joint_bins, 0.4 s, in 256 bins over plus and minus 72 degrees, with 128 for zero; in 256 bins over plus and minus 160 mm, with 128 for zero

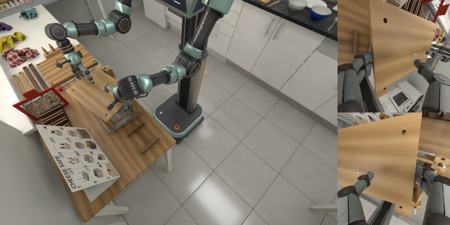R joints 32 -2 79 21 -106 87, 587 -139 1095, 5 37 -93, 20 -92 -35, 89, tips 0 -54 146, 12 53 147, -12 53 147. L joints 23 -1 90 37 -102 112, 553 88 1108, 11 -61 -79, 15 -77 62, 90, tips 0 54 145, 12 -53 146, -12 -53 147. Torso joints 934. Base. Camera 677 588 1734, -34 -38 -86, -72 69 -2

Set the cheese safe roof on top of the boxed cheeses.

129 128 127 128 128 128 151 128 128 128 128 128 128 128 129 128 129 128 127 128 128 128 153 128 128 128 128 128 128 128 128 128 128 94 153 112
